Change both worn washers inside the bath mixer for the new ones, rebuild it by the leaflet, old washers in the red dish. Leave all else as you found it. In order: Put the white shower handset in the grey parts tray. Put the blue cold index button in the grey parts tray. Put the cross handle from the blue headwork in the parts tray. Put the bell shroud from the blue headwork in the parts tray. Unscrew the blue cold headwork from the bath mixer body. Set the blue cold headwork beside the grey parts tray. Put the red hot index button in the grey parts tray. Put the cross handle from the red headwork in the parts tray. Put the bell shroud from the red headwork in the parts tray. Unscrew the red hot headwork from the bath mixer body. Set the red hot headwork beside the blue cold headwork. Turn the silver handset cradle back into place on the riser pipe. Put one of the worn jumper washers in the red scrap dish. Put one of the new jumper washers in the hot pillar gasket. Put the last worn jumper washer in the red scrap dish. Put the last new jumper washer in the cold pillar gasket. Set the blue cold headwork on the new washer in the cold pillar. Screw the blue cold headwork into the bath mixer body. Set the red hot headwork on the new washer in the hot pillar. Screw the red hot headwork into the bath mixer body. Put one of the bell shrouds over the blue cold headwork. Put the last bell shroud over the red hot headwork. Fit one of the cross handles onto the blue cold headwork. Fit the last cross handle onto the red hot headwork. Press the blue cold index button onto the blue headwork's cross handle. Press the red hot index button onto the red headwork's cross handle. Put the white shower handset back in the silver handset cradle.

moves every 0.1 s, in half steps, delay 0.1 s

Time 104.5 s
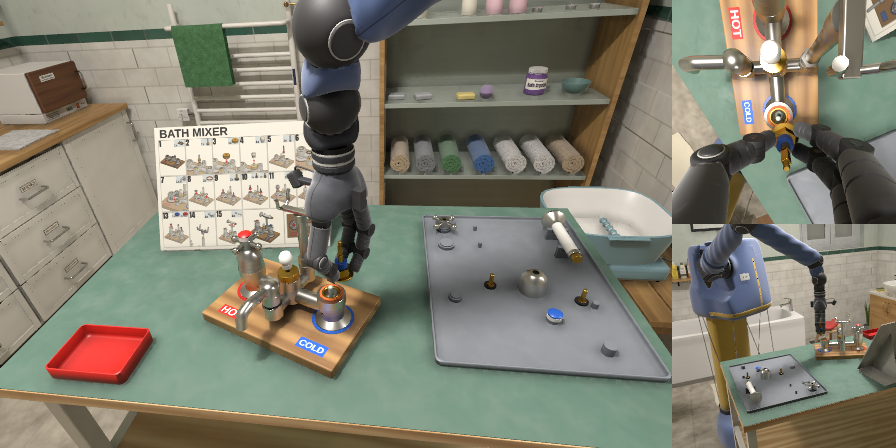C532 R494599375500600500560500580020t500479676i515521678m485521678e586456380

R606496484500494500500e596494498
R608506485498494499500e598504500
R608510485498494499500e596510496
R606518484499494497500e598514495
R606520484501494498500e596516491
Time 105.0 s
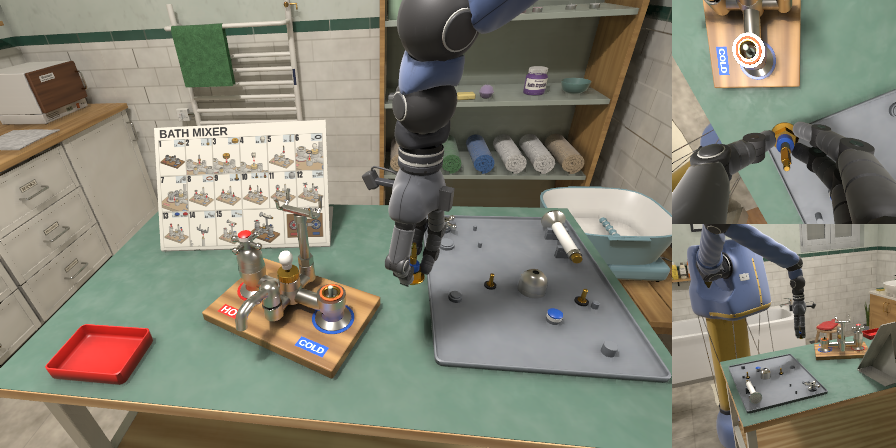C532 R524600372499600500556500583019t500479676i515521678m485521678e613454379

R603526484501494498500e595522490
R601532485499494497500e593530492
R598542485498494499500e589538491
R594550487e587548490
R582560487501498498500e589584498
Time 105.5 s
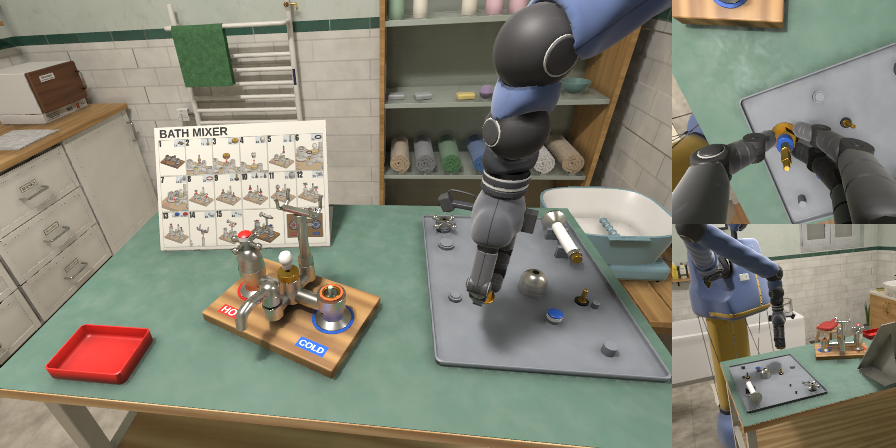C532 R552610368499600500551501586019t500479676i515521678m485521678e639460376

R565566487501498498500e590620504
R542558492e573614504
R519542496e539586503
R505526496e518556503
R501514496e514540500
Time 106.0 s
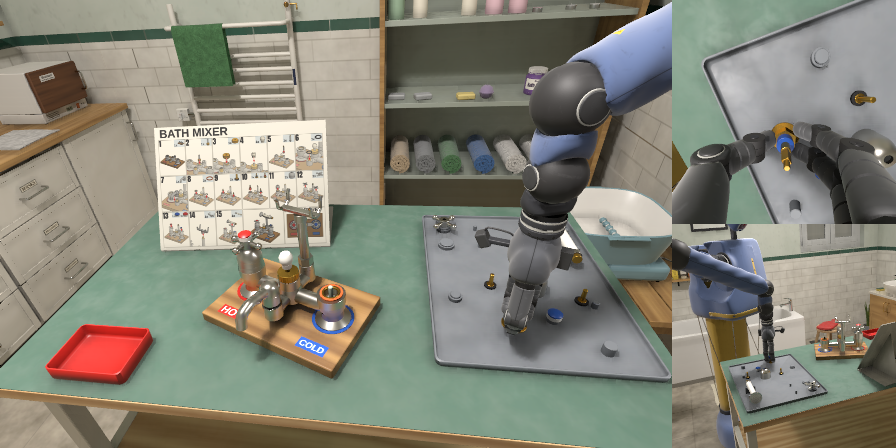C532 R565625367500600500550500587019t500479676i515521678m485521678e658485376

R499504497e511524498
hold
hold
hold
hold
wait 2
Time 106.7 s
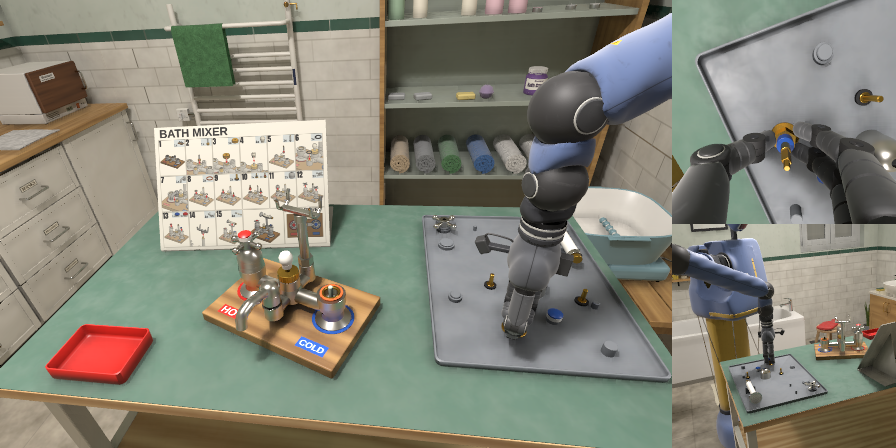C532 R565627367500600500550500587019t500479676i515521678m485521678e660490376

R497496498
hold
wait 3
R499500497e508518498
R499504497e511530498
R499506497e511530498
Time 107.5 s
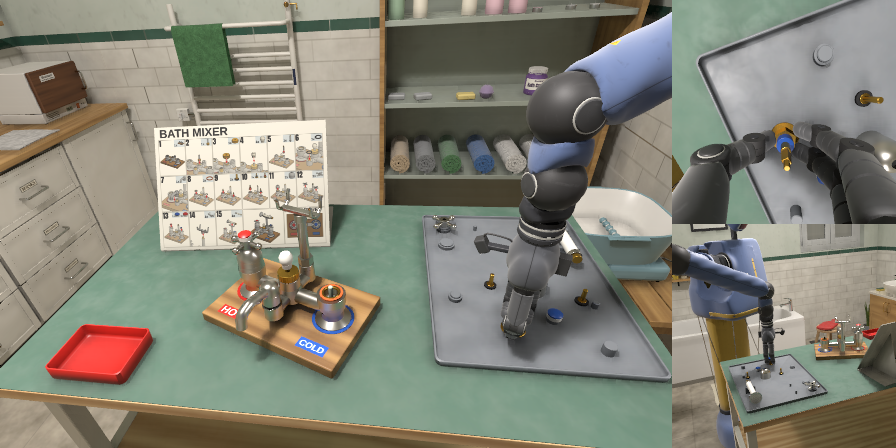C532 R565627367500600500550500587019t500479676i515521678m485521678e660491376

R498502499e511524498
R499496497e504500498
hold
hold
R499498497
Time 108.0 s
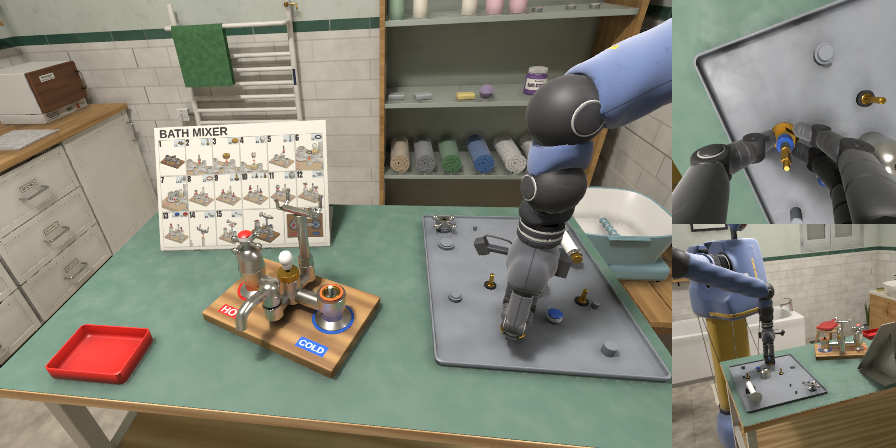C532 R565628367500600500550500587019t500479676i515521678m485521678e661493377

hold
hold
Rt500509497i500492498m500492497
Rt500503499i500498499m500498499
Rt500499500i500501500m500501500
Rt500497500i500502500m500502500
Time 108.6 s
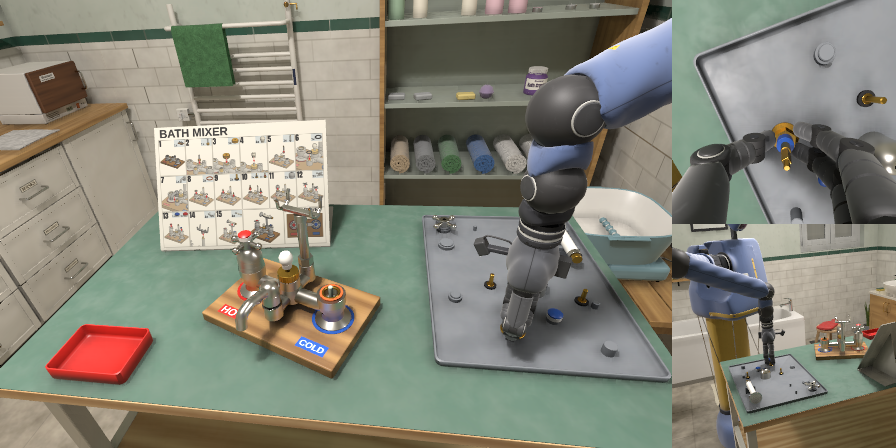C532 R565628367500600500550500587020t500479676i515521678m485521678e661493376

Rt500496500i500504500m500504500
Rt500495500i500505500m500506500
Rt500495500i500505500m500507500
Rt500496500i500504500m500504500
hold
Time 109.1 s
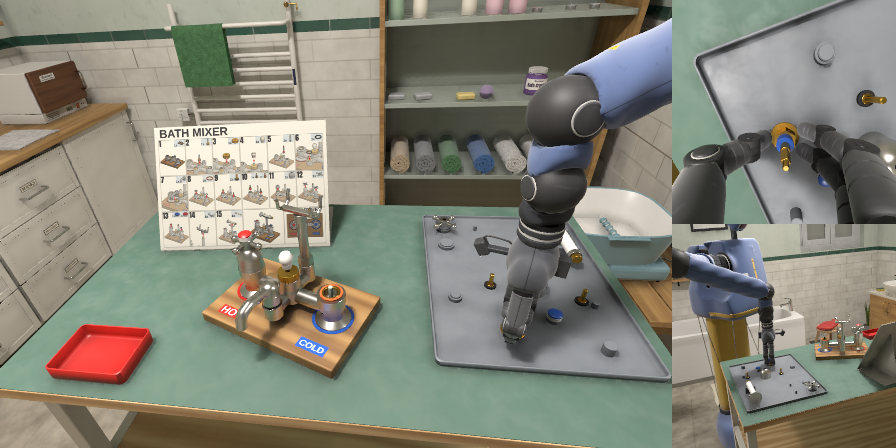C532 R565628367500600500550500587033t500472676i515527678m485528678e661493376

hold
R499492497
R499470497498500499500
R497446498
R494432498
R486428500e502460490
